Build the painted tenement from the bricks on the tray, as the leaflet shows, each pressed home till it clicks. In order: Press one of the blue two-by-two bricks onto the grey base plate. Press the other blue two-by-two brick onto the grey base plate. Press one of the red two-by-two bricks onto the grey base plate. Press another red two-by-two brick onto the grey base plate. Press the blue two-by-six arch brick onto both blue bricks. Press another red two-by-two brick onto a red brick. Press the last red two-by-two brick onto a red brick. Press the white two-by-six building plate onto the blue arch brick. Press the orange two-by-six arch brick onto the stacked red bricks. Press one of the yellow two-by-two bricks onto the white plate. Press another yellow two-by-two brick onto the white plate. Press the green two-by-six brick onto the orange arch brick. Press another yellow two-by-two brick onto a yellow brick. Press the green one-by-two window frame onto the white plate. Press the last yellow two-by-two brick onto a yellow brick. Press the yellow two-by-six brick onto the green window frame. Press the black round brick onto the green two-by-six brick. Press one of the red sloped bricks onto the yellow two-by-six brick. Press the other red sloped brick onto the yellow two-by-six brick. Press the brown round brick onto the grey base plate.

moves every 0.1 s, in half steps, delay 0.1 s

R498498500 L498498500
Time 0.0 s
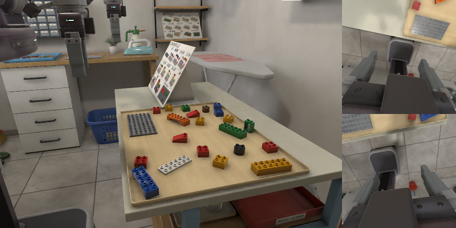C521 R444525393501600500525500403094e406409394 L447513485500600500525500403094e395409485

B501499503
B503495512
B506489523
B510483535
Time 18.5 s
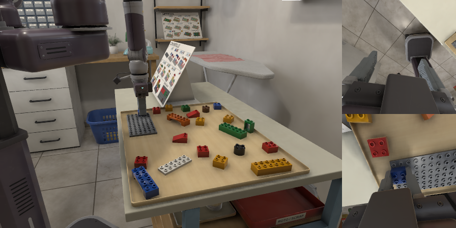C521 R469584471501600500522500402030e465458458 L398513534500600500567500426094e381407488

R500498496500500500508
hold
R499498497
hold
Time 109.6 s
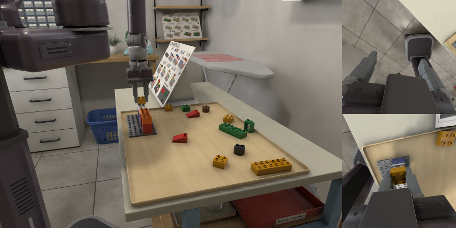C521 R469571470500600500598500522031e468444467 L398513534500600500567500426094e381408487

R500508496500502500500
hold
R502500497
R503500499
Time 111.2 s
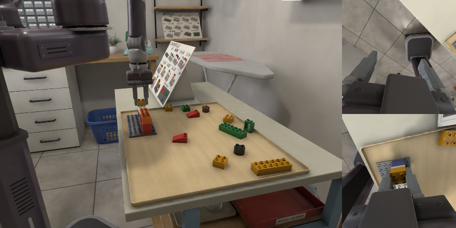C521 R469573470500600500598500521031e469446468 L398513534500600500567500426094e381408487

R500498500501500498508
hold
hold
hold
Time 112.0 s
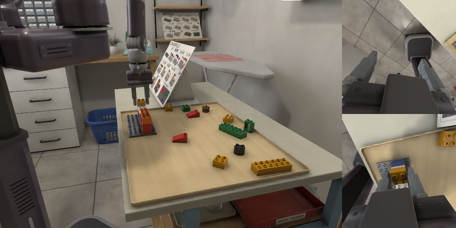C521 R469573470500600500598500521039e468446468 L398513534500600500567500426094e381408487

R519424493500514500500
R542426489500520500507
R573452485500524500500e557458465 Le502502501
R595486480499526502500e580490477 Le502504501
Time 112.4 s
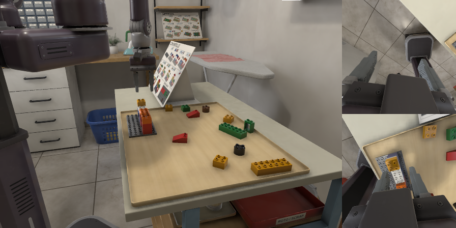C521 R475558469500600501600499510046e470433461 L398513534500600500567500426094e381408487

R605512476499526502500
R607522477500524500500
R605526476501524498500
R605526476501524498500
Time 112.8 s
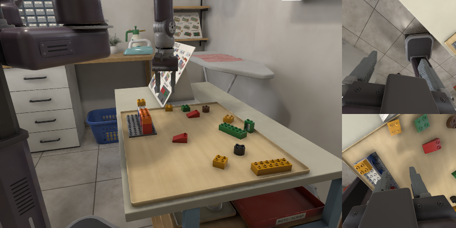C521 R500561464500600500599500489046e491435453 L398513534500600500567500426094e381408487

R604526478501524498500
R604526478498524499500
R605528476498524499500
R607528477499524497500
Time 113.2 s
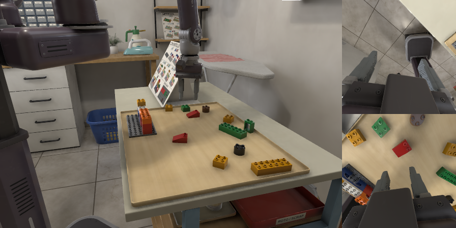C521 R522567460499600500596501472046e505444446 L398513534500600500567500426094e381408487

R605526479499526497500
R604526478499526497500
R599528478501524498500
R591528479501524498500
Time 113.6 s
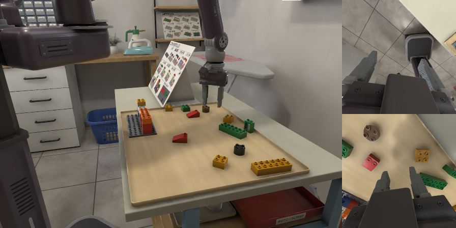C521 R543573455499600500589501455046e514455438 L398512534500600500567500426094e381408487

R572528484499524497500
R550526489499522497500
R525514494499514497500
hold
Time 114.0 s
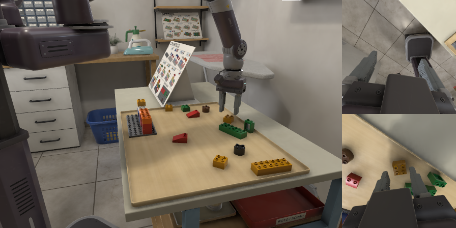C521 R555578453499600500582501443046e518464435 L399512534500600500567500426094e381408487

R500498500
hold
R498502499
R497516501
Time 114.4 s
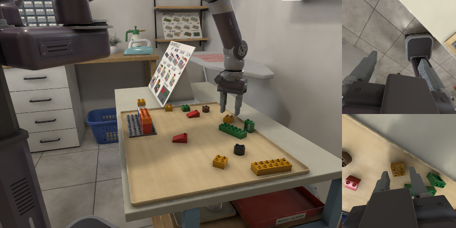C521 R555579453500600500582500442046e518465435 L398512534500600500567500426094e381408487

R496532502501502498500
R497534501
R497526498
R498512499
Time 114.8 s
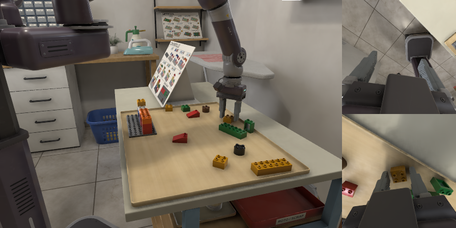C521 R555585453500600500581500442046e519471436 L399512534500600500567500426094e381408487

hold
hold
R498498499500500500473
hold
hold
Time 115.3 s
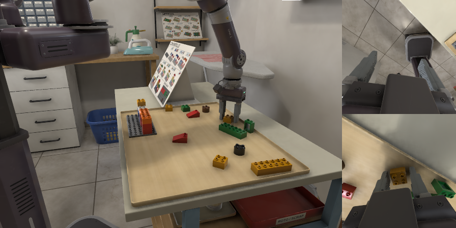C521 R555586453500600500581500442041e519471436 L398512534500600500567500426094e381408487

hold
R496494500
R487474499500498500500
R474454500500494500500
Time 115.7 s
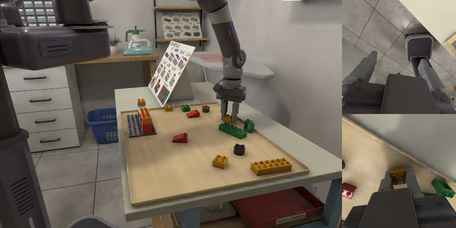C521 R554584453500600500582500442031e518469436 L399513534500600500567500426094e381408487

R445448501500486500500
R416454502500476500500
R398464500499470502500
R393470501499470502500
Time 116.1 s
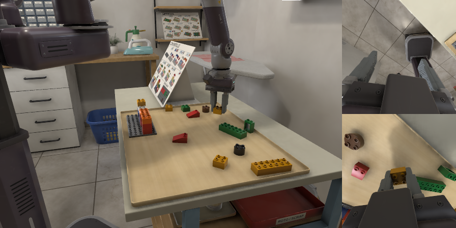C521 R539575454501600500589499455031e513454439 L398512534500600500567500426094e381408487

R391474500499470502500
R391476500501470503500
R391478500501470503500
R393478501499472502500
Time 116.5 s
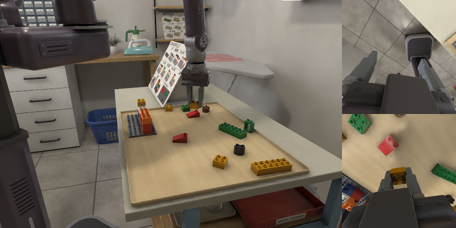C521 R517570454501600500597499475031e504444445 L398513534500600500567500426094e381408487

R391478500499470502500
R393478501500470500500
R391480500500470500500
R392482498499470502500
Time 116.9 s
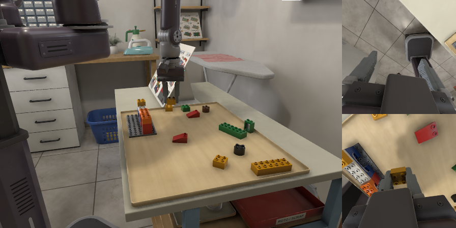C521 R494566455501600500600499496031e492439453 L398513534500600500567500426094e381408487

R397488499499470502500
R407496501501472503500
R429510500501476503500
R456522498502480501500
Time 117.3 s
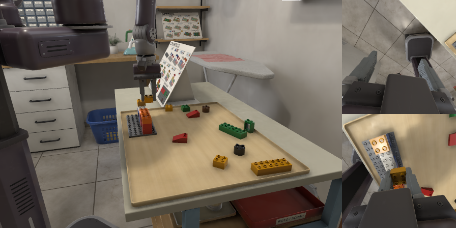C521 R475565455501600500599499516031e477438461 L398513534500600500567500426094e381408487

R479518499502488501500
hold
R499500497
hold
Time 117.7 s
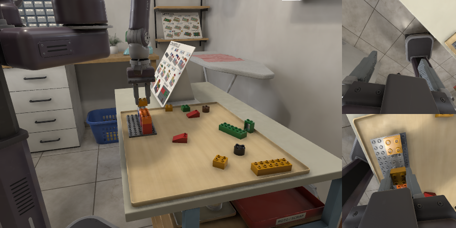C521 R473568455500600501598500521031e476441463 L398513534500600500567500426094e381408487

R499502497
R499514497
R499526497
R500522496
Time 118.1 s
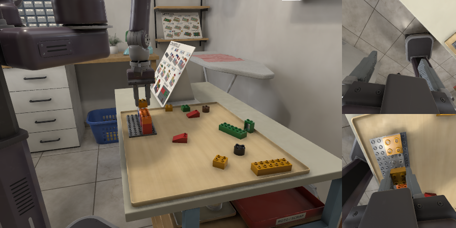C521 R472571455500600500598500521031e476444464 L398513534500600500567500426094e381408487

R500512496
hold
R499500502
R500498500
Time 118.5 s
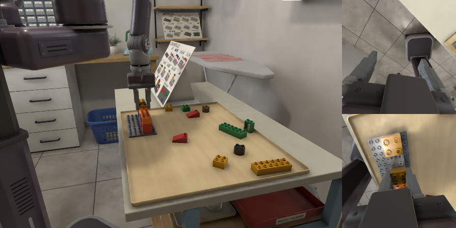C521 R473573455500600501598500521031e477446464 L398513534500600500567500426094e381408487

R504498498
R502498494
R497498493
R493498496498500499500
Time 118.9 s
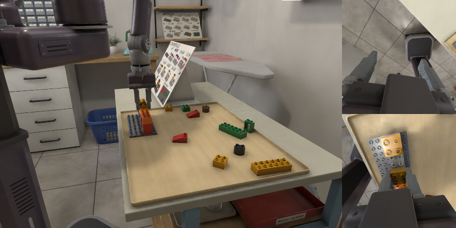C521 R473573454500600501598500521031e477446464 L398513534500600500567500426094e381408487

R494500498
R498500503500500500500
R502500504
R503506502
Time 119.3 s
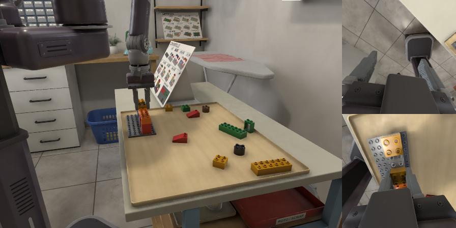C521 R472573455501600500598500521031e476446464 L398513534500600500567500426094e381408487

R502512497
R500514496
R500514496
R500506496
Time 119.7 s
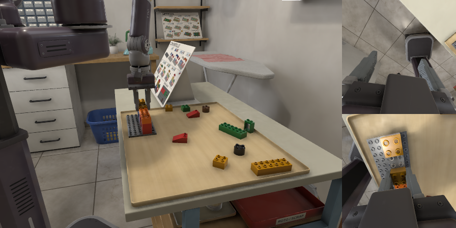C521 R472573455500600500598500521031e477447464 L398513534500600500567500426094e381408487

R500498496500500500510
R500498496500500500508
hold
R499498497
hold
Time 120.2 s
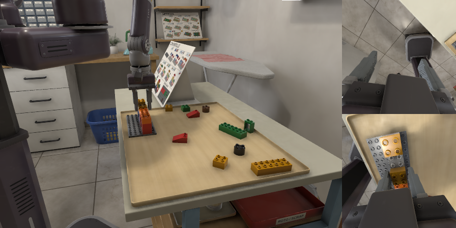C521 R473573455500600500598500521039e477447464 L398513534500600500567500426094e381408487

hold
hold
R499474497500498500500
R502446497500496500500
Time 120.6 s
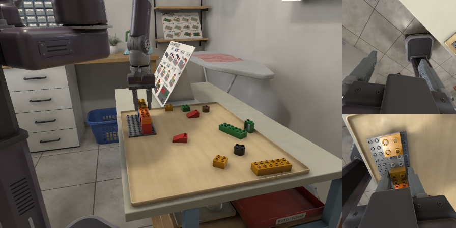C521 R472573455500600500598500521039e477447464 L398513534500600500567500426094e381408487

R516426493500492500500
R534424488500490500507
R562448477500490500500
R585478471500488500500
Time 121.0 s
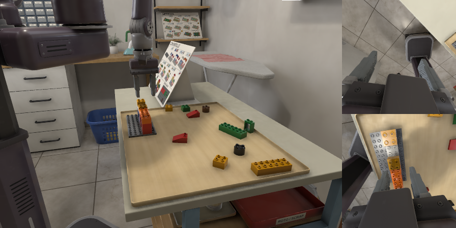C521 R479558452500600500596500528046e481430454 L398513534500600500567500426094e381408487

R599500468500488500500
R601514467500488500500
R600520466498488499500
R595520465498488499500
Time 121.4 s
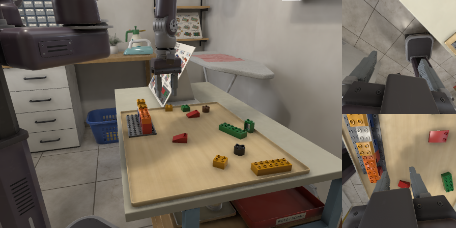C521 R501560445499600500593501536046e497433442 L398513534500600500567500426094e381408487

R594520467501488498500
R596520468501488498500
R597520469501488498500
R600520469501488498500
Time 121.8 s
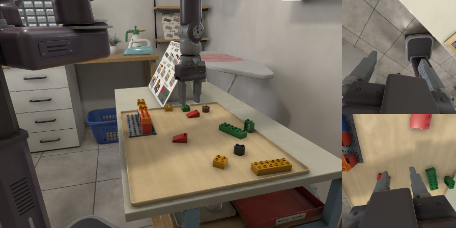C521 R521564439500600500590500544046e509438432 L398512534500600500567500426094e381408487

R600522466501488498500
R598522465499488497500
R592522466498488499500
R585522471498488499500
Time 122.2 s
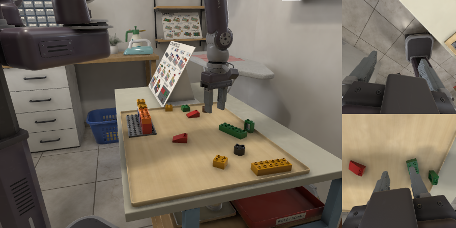C521 R541569432499600500585501552046e517446424 L398512534500600500567500426094e381408487

R566524478499488497500
R544522483499488497500
R523514491
R508502495501498498500
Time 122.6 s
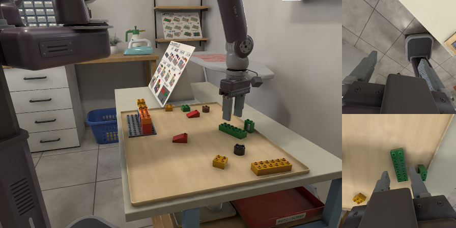C521 R551573428499600500581501558046e521453421 L399512534500600500567500426094e381408487

hold
hold
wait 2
R497498501
hold
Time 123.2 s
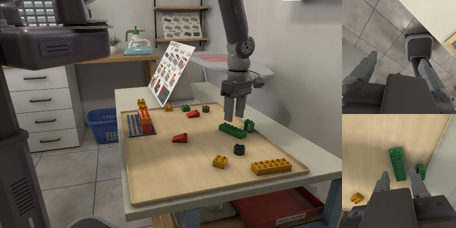C521 R552574428500600500581500558046e521454420 L399512534500600500567500426094e381408487

hold
hold
R497534501
R498566499
R497564498
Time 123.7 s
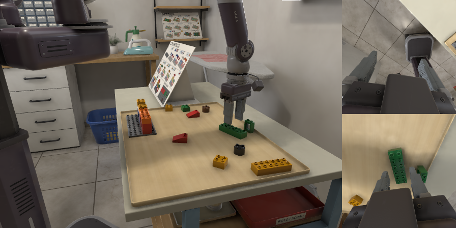C521 R552581428500600500581500558046e522460420 L398512534500600500567500426094e381408487

R498536499
R497514498
hold
hold
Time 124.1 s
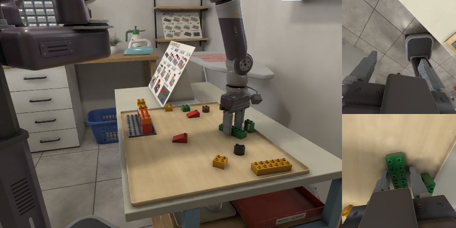C521 R552586428500600500581500558046e523465420 L399512534500600500567500426094e381408487

R497498501500498500473
hold
R498498499500500500500
R498498499
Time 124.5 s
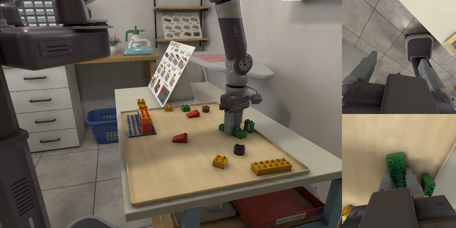C521 R552586428500600500581500559030e523465420 L399512534500600500567500426094e381408487

R497494501
R487474501
R472454503500504500500
R439448507500510500500
R411454510500514500500
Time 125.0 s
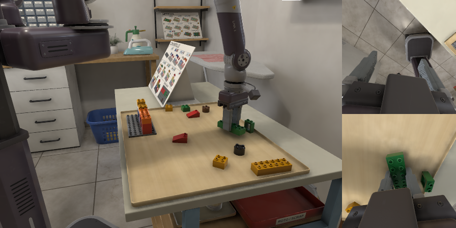C521 R548580429501600500582499557030e521456422 L399512534500600500567500426094e381408487

R393464513499516502500
R390472513499516502500
R387476514499516502500
R388478512500516500500
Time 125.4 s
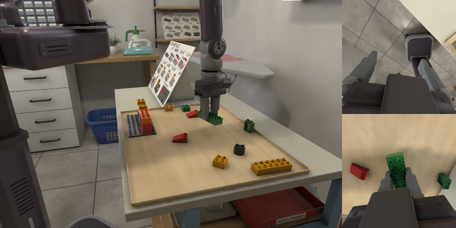C521 R526573432501600500588499547030e513446428 L398513534500600500567500426094e381408487

R388480512500516500500
R388480512499516502500
R387478514501516503500
R390480513501518503500e450488561 Le500502500
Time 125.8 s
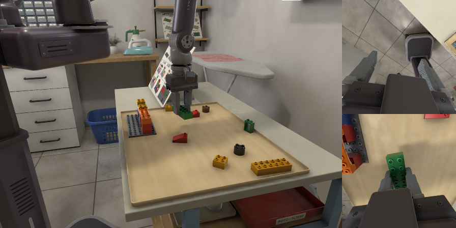C521 R503569435501600499593499537030e503441438 L398512534500600500567500426094e381408487

R394482511502518501500
R401486511502516501500
R419496508502514501500
R442504506501512503500
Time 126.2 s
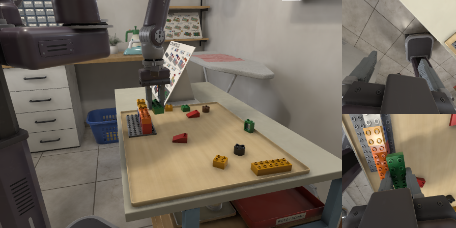C521 R484565438501600500597499526030e493440449 L398513534500600500567500426094e381408487

R468504501
hold
hold
hold
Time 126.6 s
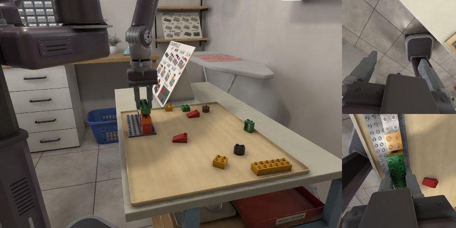C521 R476566438500600500598500521030e487442454 L398513534500600500567500426094e381408487

hold
hold
R498508499
R499516502
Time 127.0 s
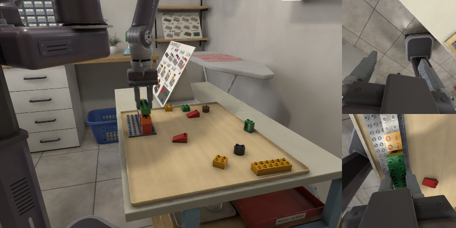C521 R476567438500600500598500521030e488443454 L398513534500600500567500426094e381408487

R499516502
R499508502
R498502499
R499500497
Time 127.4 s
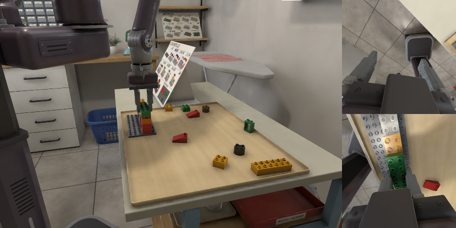C521 R476569439500600500598500521030e488445455 L398513534500600500567500426094e381408487

R501500498
R502500501
R501500503
R498500503
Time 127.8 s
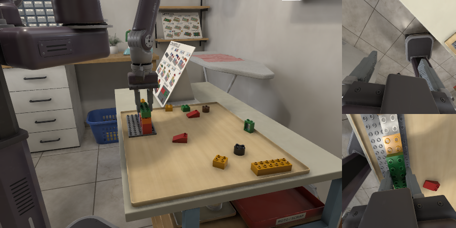C521 R476569439500600500598500521030e488445455 L398513534500600500567500426094e381408487

R496502500
R493502496
R497500493
R502502494
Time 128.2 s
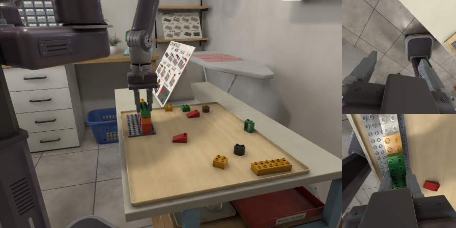C521 R475569439500600500598500521030e487445456 L398513534500600500567500426094e381408487

hold
R501504498
R500502500
R500500500500500500510
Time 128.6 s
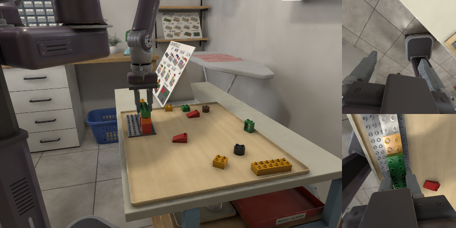C521 R476569439500600500598500521030e488445455 L398513534500600500567500426094e381408487

R500500500500500500508
R498496499
R499476497
R499458497
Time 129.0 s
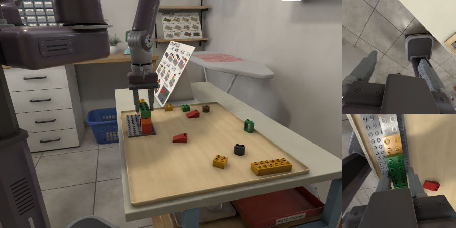C521 R476569439500600500598500521038e488445455 L398513534500600500567500426094e381408487

R499468497
R499486497498500499500
hold
R498500499500500500470
